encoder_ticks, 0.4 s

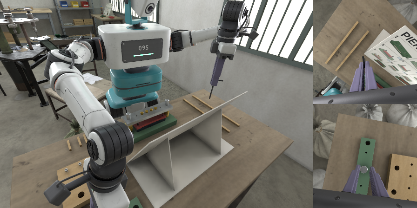R joints 100 18 -119 37 -78 85 97, 648 -329 75, 3 -25 -97, -99 -15 1, 29. L joints 117 47 -89 105 113 -104 -64, 411 212 239, 0 -1 -100, 83 -56 1, 4. Torso joints 309. Base. Camera 836 -284 539, -72 38 -58, 44 90 4
3184,2255,693,2467,1160,3015,3153,29,3374,2587,1031,3239,3334,864,1323,4,309,0,0,2048

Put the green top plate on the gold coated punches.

3179,2253,692,2470,1156,3006,3175,29,3374,2587,1031,3239,3334,864,1323,0,309,0,0,2048
